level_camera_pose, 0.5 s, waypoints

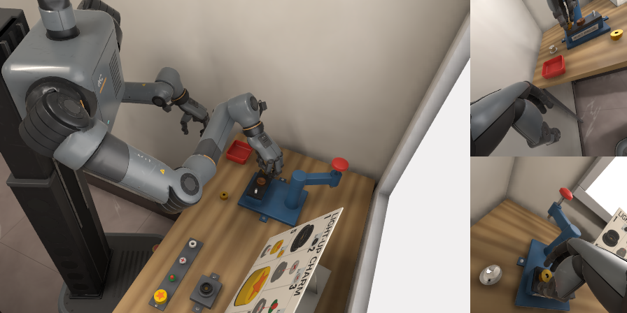R 156 848 795, 1 100 1, 73 1 -69, 31, tips 17 23 124, 26 70 124, 6 71 125, -13 40 66. L -90 888 994, -10 99 -1, -99 -10 -7, 40, tips 17 -18 123, 26 -75 124, 6 -75 125, -13 -40 67. Base. Camera 932, 5 71 70, 100 -6 0
R539712449501600501573501431031t500500500i500500500m500500500r500500500 L478722499490599499401490493040t500500500i500500500m500500500r500500500 B500500500

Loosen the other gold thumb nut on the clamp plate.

R539713449500600500561500421031t500501500 L478722499490599499401490493041r500500499
